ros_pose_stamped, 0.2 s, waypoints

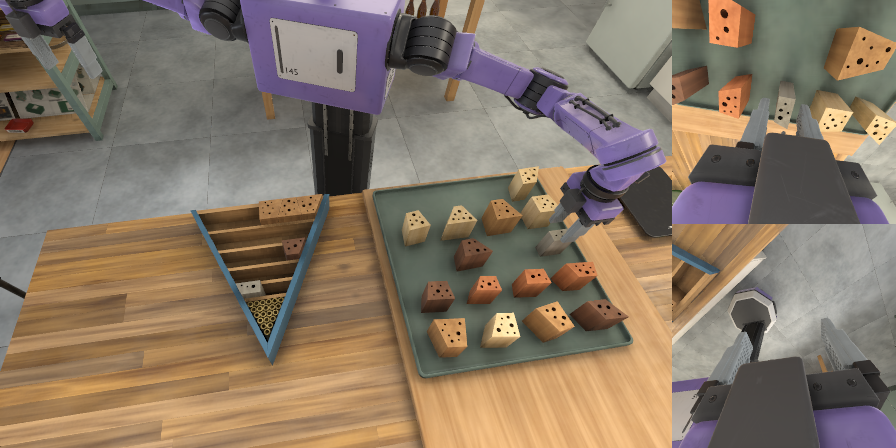R 388 -412 352, 0 0 -100, 0 -100 0, 94. L 321 608 135, 1 -1 -100, -89 -45 0, 39. Base. Camera 875 287 787, -53 -17 -83, -30 95 0
right_pose: {position: {x: 0.3876, y: -0.4125, z: 0.3520}, orientation: {x: -1.000, y: -0.001, z: -0.001, w: 0.000}}
right_gripper: {position: 0.0940}
left_pose: {position: {x: 0.3210, y: 0.6080, z: 0.1350}, orientation: {x: 0.851, y: -0.526, z: 0.005, w: 0.001}}
left_gripper: {position: 0.0389}
base: {forward: 0.0000, left: 0.0000, turn_left: 0.000}

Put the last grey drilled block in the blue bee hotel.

right_pose: {position: {x: 0.3879, y: -0.4128, z: 0.3518}, orientation: {x: -1.000, y: -0.001, z: -0.001, w: 0.000}}
left_pose: {position: {x: 0.3096, y: 0.6239, z: 0.1258}, orientation: {x: 0.851, y: -0.526, z: -0.001, w: 0.001}}
